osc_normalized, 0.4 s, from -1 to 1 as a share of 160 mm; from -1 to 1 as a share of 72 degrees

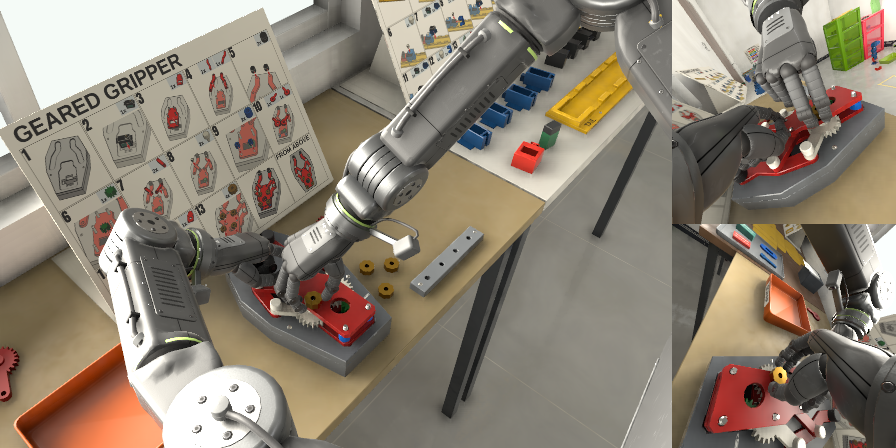R 493 -50 77, 0 0 -100, 56 83 0, 22, tips 13 22 104, 21 57 105, 6 57 105, -8 36 47, -18 35 43. L 557 -42 53, -32 -17 -93, 14 97 -22, 0, tips 27 -65 79, 24 -92 102, 4 -33 53, -8 -32 49, -19 -32 46. Base. Camera 200 315 701, 40 -57 -72, -81 -59 1

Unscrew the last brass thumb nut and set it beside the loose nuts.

[-0.002, 0.004, -0.004, -0.009, 0.002, -0.433, 0.49, 0.000, 0.000, 0.000, 0.000, 0.000, 0.000, 0.000, 0.000, 0.000, 0.000, 0.000, 0.000, 0.000, 0.000, 0.000, 0.000, 0.000, 0.000, 0.000, 0.000, 0.000, 1.00, 0.000, 0.000, 0.000, -0.005, 0.011, -0.002, 0.000, 0.000, 0.000, 0.000, 0.000, 0.000, 0.000, 0.000, 0.000, 0.000, 0.000, 0.000]
